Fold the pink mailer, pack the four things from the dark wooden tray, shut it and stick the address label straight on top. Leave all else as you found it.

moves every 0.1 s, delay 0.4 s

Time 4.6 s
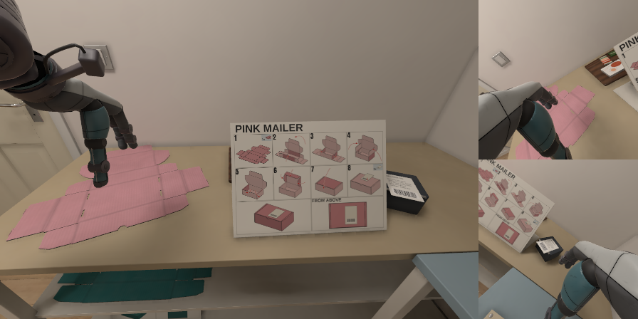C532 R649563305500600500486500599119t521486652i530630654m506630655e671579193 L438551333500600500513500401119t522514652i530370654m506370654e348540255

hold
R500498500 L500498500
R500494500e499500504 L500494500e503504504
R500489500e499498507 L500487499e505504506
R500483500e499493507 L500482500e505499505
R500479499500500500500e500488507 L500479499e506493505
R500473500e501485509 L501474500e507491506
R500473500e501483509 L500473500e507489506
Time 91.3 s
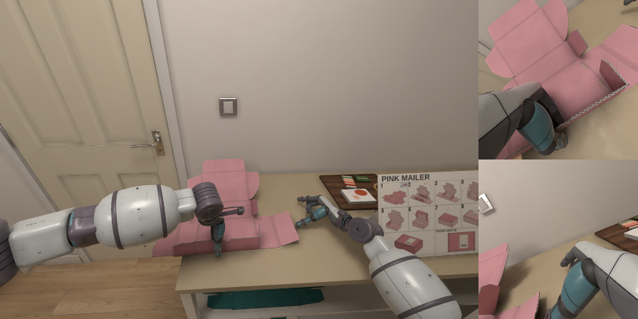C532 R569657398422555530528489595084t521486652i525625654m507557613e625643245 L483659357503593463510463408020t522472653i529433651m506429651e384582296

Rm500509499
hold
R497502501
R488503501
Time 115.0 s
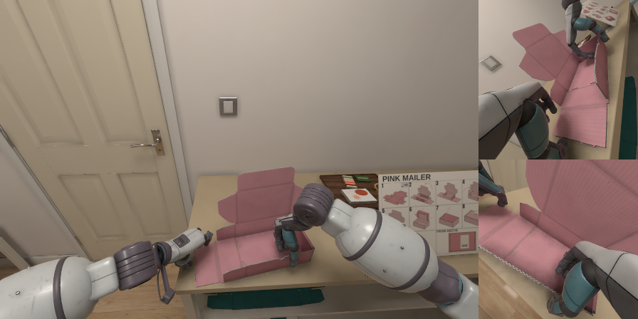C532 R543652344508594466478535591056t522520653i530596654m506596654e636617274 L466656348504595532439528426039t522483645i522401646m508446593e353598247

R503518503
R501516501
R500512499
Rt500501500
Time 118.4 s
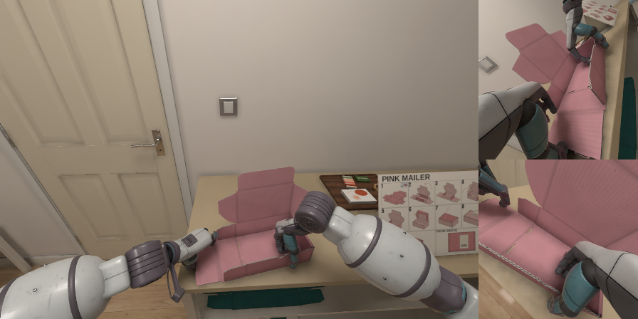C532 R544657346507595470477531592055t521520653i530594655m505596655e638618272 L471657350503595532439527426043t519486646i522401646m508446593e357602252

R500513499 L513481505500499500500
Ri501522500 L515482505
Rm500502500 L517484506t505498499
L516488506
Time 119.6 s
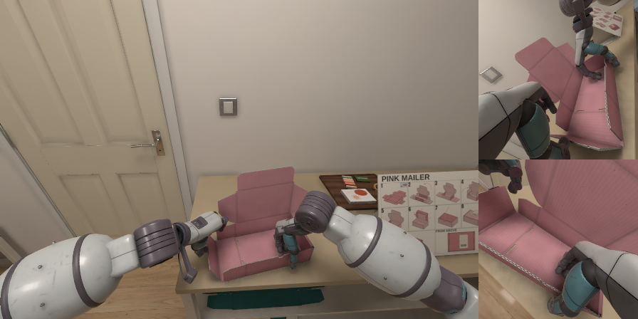C532 R544657346507595470477531592056t521520653i530595655m506597655e638618272 L480641352503595533439527426039t526482644i522401646m508446593e361600261

Rm500499500 L484494512496493489500t500509503i500490502
Ri501523499 L490495518495491486500t503512500i500489500
Rm499499500 L491495520495490486500t500510499
L491494518495490486500
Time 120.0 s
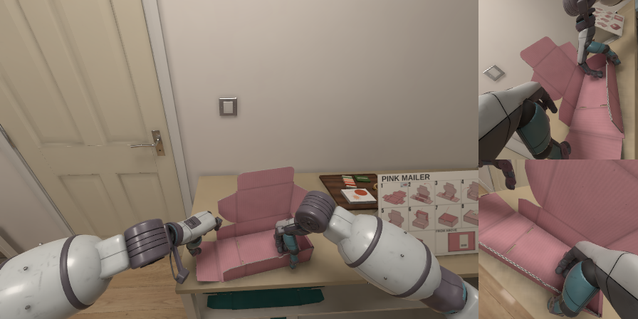C532 R544657346507595470477531592056t521520653i530596655m506597655e638618272 L473639352505595532442529424050t520489653i521393654m508446593e356597256

Ri501523500 L490495517495490486500
L490496517495490486500e499502495
L490497517495490486500
L491497518496490487500
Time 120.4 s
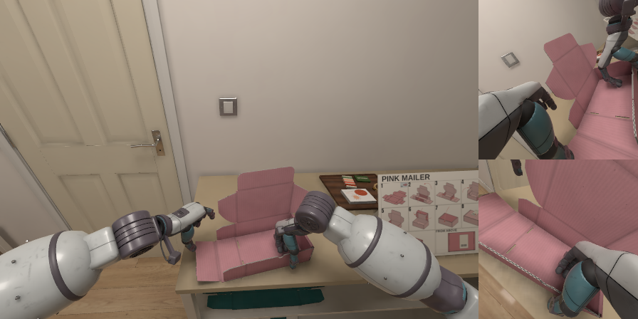C532 R544657346506595470477531592055t521520653i530595654m506596655e638618271 L470636357518594527457533416066t522501653i521383654m508446593e355597253

Rm501500500 L492499518496490487500
L496500521496489487500
L500502523497487488500
L502503524497487489500
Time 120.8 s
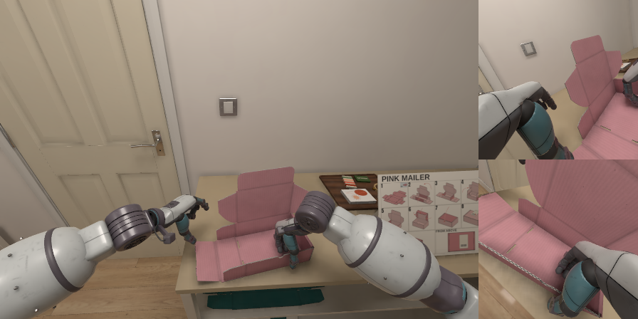C532 R544657346507595470477531592055t521520653i530596654m505596655e638619272 L466634363534591524477533409067t521502653i521383654m508446593e355598251

L503503525498486489500
L503503525498486489500
L504505523498486489500e521525505
L504504520498489491500e519520505
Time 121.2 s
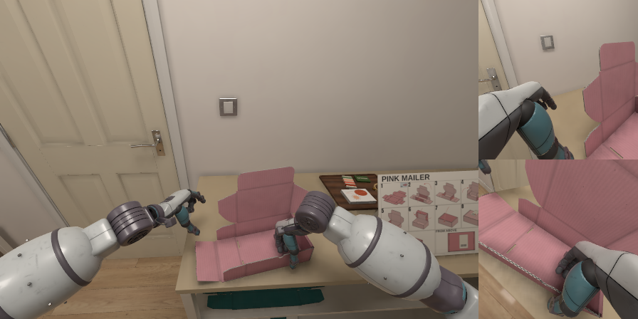C532 R544657346506595470477531592055t521520653i530596654m506596655e638619272 L466633373548584527501530405067t521502653i521383654m508446593e360607251

Ri502523501 L503504515498491494500e516517503
L502502510499495497500
L501502504500498499500
L500502502
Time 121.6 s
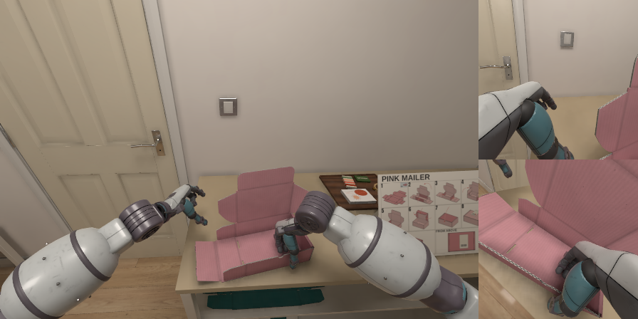C532 R544657346506595470477531592055t521520653i530596654m506596655e638618271 L467633382555577533523524406067t521502653i521382654m508446593e368617253

R500513499i501524499
hold
R500513499
L500502503
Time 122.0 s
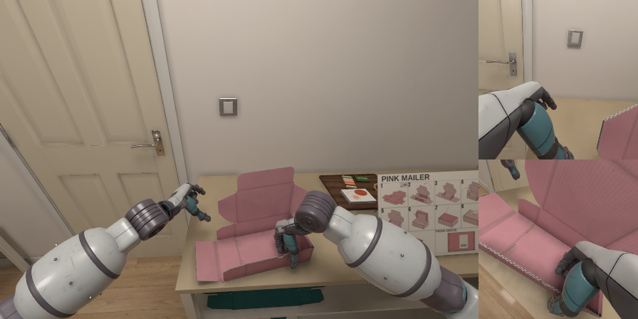C532 R544657346506595470477531592055t521520653i530595655m506596655e638618272 L468633384556575535528523407067t521502653i521382654m508446593e370619254

L501503504
L501503504
hold
L500502503
Ri501524499
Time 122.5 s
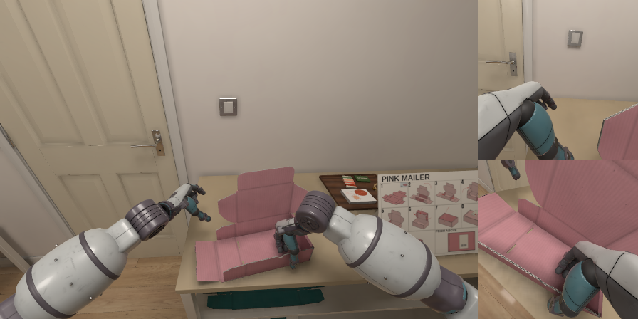C532 R544657346506595470477531592055t521520653i530596655m506596655e638618272 L467634384556575535528523407067t521502653i521382654m508446593e371620253

L501502503500499499500
L505505506500496495500t500504500i500496500
L510510511500492491500t500507500i500493500
Ri502524499 L514512513500490489500t500509499i500492499
L515513513501489489500t500508499i500493499
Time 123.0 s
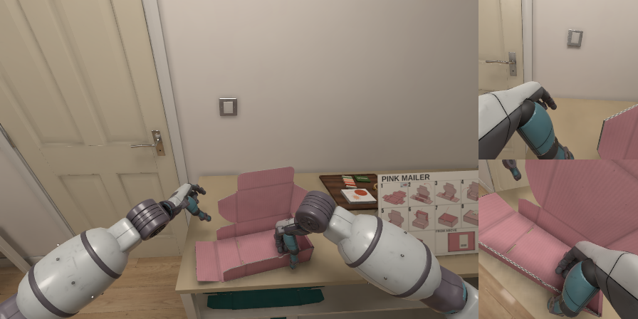C532 R544657346506595470477531592055t521520653i530596655m506596655e638618272 L468634385556575535528523407067t521502653i521382654m508446593e371620254

L510519506502489490500
L504526497503488491500e531536474
Ri501524499 L501530491503487492500i500499500
L501530489503488493500
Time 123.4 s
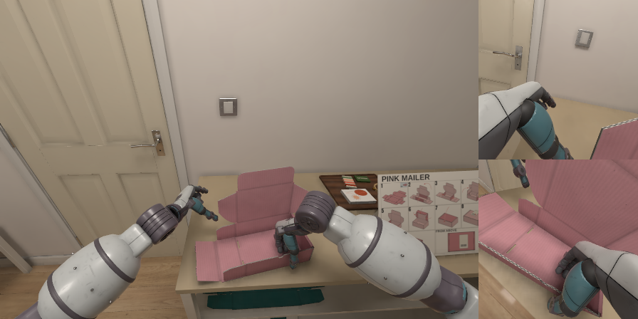C532 R544657346506595470477531592055t521520653i530596655m506596655e638618272 L472636388561567542541519411079t521510653i521374654m508446593e379628253

L505523482502492495500
Ri501523499 L510512474e514517470
L518504473e511512478
L525502477e515512485
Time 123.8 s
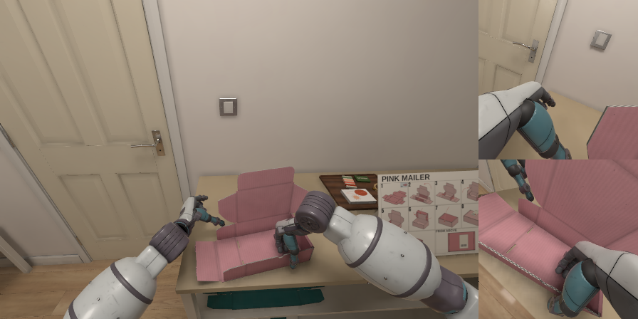C532 R544657346507595470477531592055t521520653i530596654m506596655e638618272 L474646387561558554557515419085t521514652i521371653m508446593e392643244

Ri501523500m499500500 L532501487t500503499e522512495
L536501497t500504499e526511504
L535501509t501504499e529508513
L531502517e528506519
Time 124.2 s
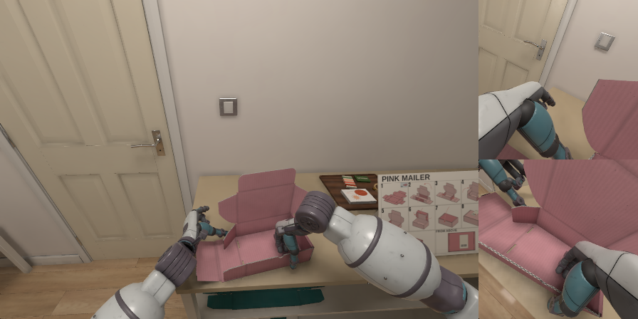C532 R544657346507595470477531592055t521520653i530596654m506596655e638618272 L481650376560555558562515423082t521511653i521371653m508446593e402652230

L523502520e522503519
Ri501522501 L514503518e515501515
L506502513e507499509
L500501505t501499500e501500502
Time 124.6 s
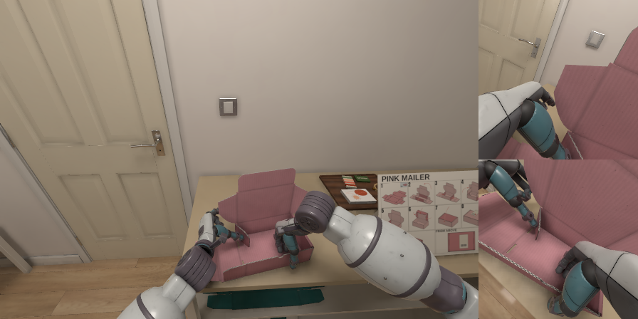C532 R544657346507595470477531592056t521520653i530597654m505596655e638619272 L493650376560555558562515423086t520515651i521371653m508446593e410656233

R500513499 L489493490t501499500e488499492
Ri502522500 L477484477t501498501e475496483
L471479470t501498501e467493478
L472480467499500501500e467492477
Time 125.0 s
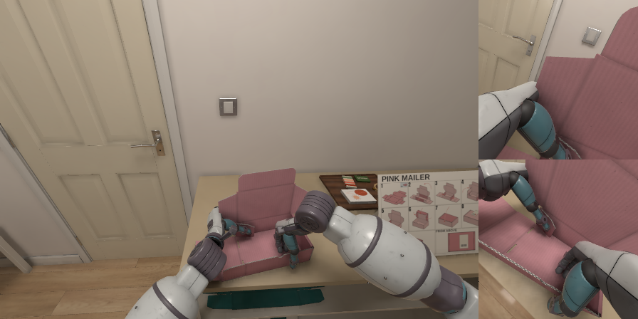C532 R544657346507595470477531592055t521520653i530596655m505596655e638618272 L498650382560555558561514422087t521516651i521371653m508446593e417656239

R500512499 L481484462497500504500t500499500e472493478
Ri501522499 L491487457496500508500t499500500e479495481
L498490453495500509500e485496482
Ri501521499 L501493452495500509500e488498482
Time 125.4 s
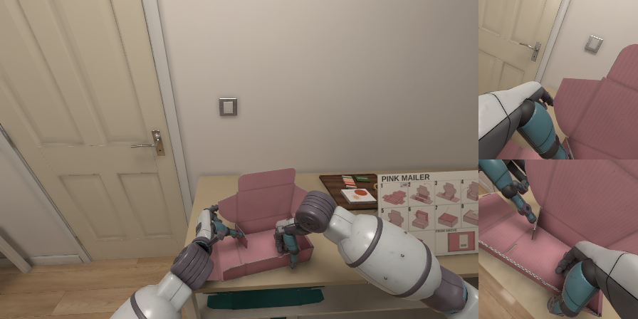C532 R544657346506595470477531592055t521520653i530596655m505596655e638618272 L489643371560555558562515423086t522514652i521371653m508446593e408654233

L507498453496500507500e496502479
L512506457e502505474
R500512499 L510517474499501502500
L503526494499501501500
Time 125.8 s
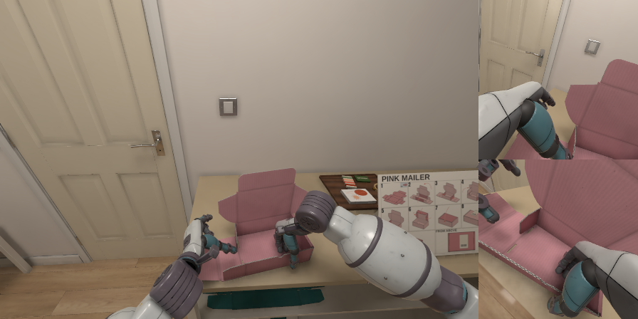C532 R544657346506595470477531592056t521520653i530597655m505596655e638618272 L485637349552565555560517422086t521514652i521370653m508446593e398652222

Ri501520500 L499530505
R500513500i501519500 L497530508e498500492
L494519515e496498503
L492506524e496497515
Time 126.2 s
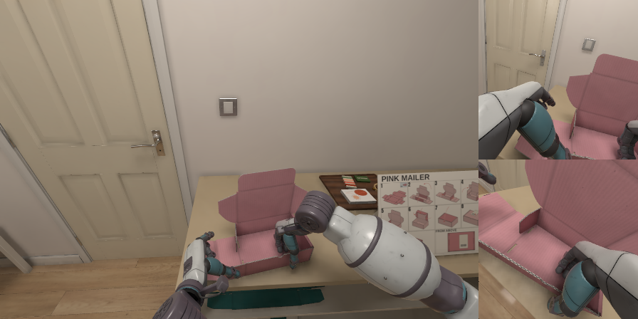C532 R544657346506595470477531592056t521520653i530597655m505596655e638618272 L488641337550568554559519422086t521514652i521370653m508446593e398654215

L494499531e500497523
Ri502519500 L499499533e505499526
L508499531e512502527
L516499528t501497501e519505526
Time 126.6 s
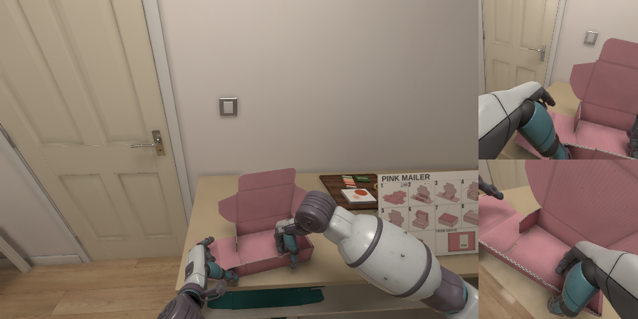C532 R544657346506595470477531592056t521520653i530597655m505596655e638618272 L486650343550568553559518421086t521514652i521370653m508446593e397653214

Ri501519500 L523500522t501496501e525507522
L528500515t502497501e527508518
L530501506e528509511
L530502499t502500500e527510505
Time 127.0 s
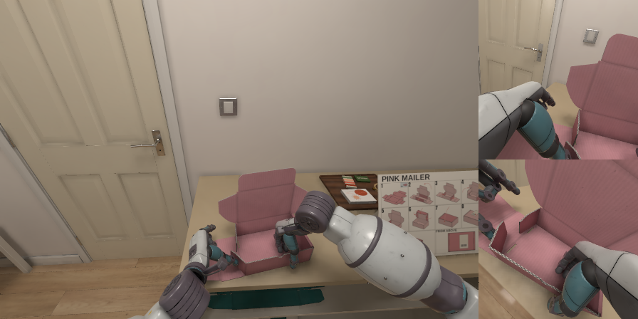C532 R544657346507595470477531592055t521520653i530596655m505596655e638618272 L488649354551568553559518421088t520516651i521370653m508446593e400653222

L525503494t502500500e521508500
L518502493t502501500e514506498
L510501496t502502500
L501501499i502500500
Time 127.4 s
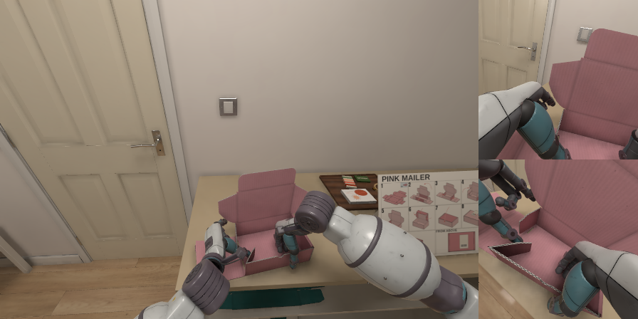C532 R544657346507595470477531592055t521520653i530596654m505596655e638618271 L499649358550568553559518421083t521512652i521370653m508446593e410656230

L481498500t501502499
L459494499t500502499e463488490
L446493498t499502499e451483486
L444494498500500498500e449480483
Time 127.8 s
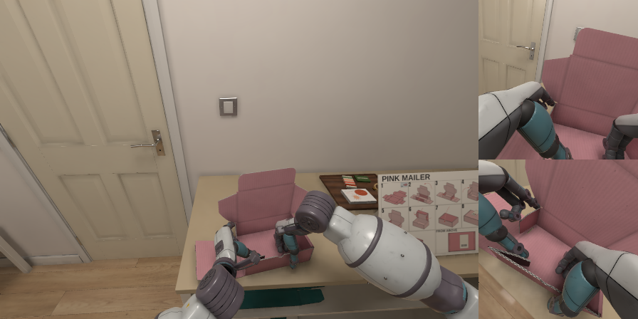C532 R544657346506595470477531592055t521520653i530596654m505596655e638618271 L505649355550568553559518421084t523512652i521370652m508446593e416658229

Ri501519501 L445499499501501496500t498500500e450478477
L445503501502502494500e451476472
L444506501502502492500i499500500e453474470
L444508501502502491500e456472470
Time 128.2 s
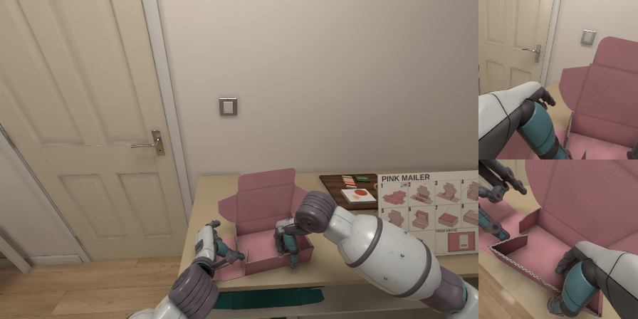C532 R544657346506595470477531592055t521520653i530596654m505596655e638618271 L489646354550568554559518421086t523514652i522371653m508446593e404654226

L447513503502501492500e464474471
Ri501519500 L453519505502501493500e474479475
L470525506501501495500e489491484
L487526507e502502493
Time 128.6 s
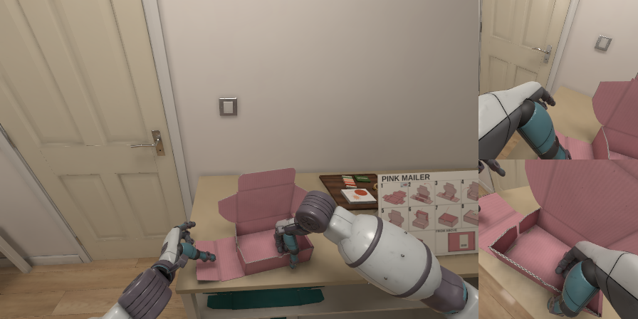C532 R544657346506595470477531592055t521520653i530596655m505596655e638618271 L463647354559560554559514420086t521514652i522370652m508446593e379641212

L497518506e506506498
L500508504e504504499
Le502502500
hold
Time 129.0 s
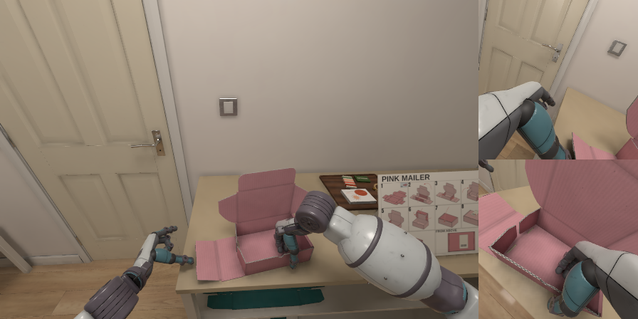C532 R544657346506595470477531592055t521520653i530596655m505596655e638618272 L449654355564554554558511420085t521514652i521370652m508446593e372636205

hold
hold
hold
hold
hold
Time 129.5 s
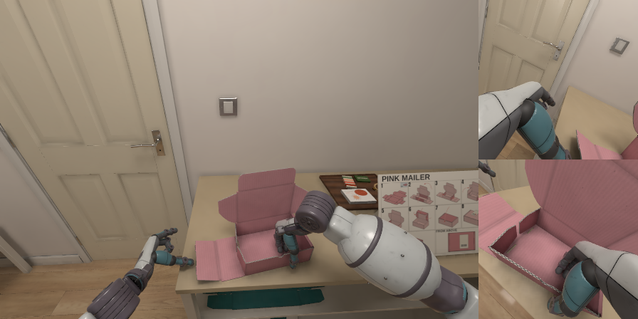C532 R544657346506595470477531592055t521520653i530596655m505596655e638618271 L449657356564554554559511420085t521514652i521370652m508446593e373637205

Ri501519500
Ri501519499
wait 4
Rm501501500 Li501500500
Ri501518501 Li503500500m500499513
Li506500501m498485539
Li507500501m497450556
Lm498435546
Li503500500m500447520
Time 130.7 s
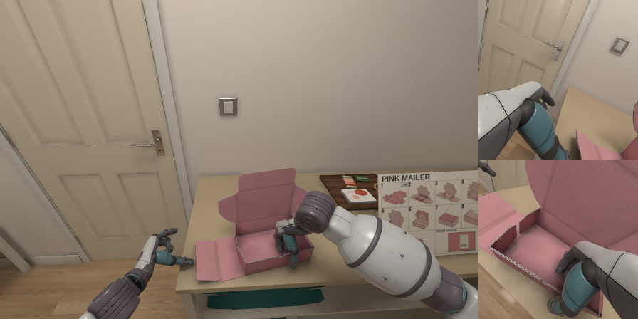C532 R544657346507595470477531592055t521520653i530596654m506596655e638618271 L449657356564554554559511420085t521514652i521371653m508446593e374637205

Lm501473502
Lm500485499
Ri500518502
Rm499500500 L501502502
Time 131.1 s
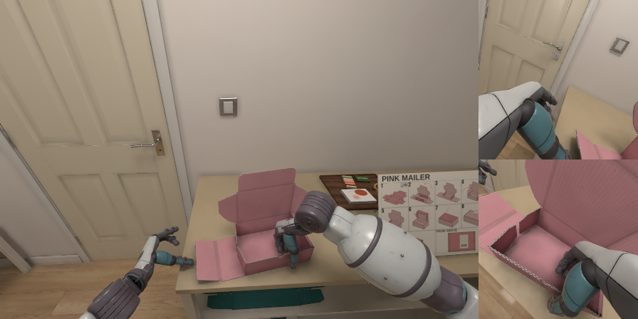C532 R544657346506595470477531592056t521520653i530596654m506596655e638618271 L449657356564554554559511420107t521514652i529371654m505403652e373637205

L509503506500501500500
Ri501519500 L520505510
L530505512500501500500e520515516
L537503511e524518517
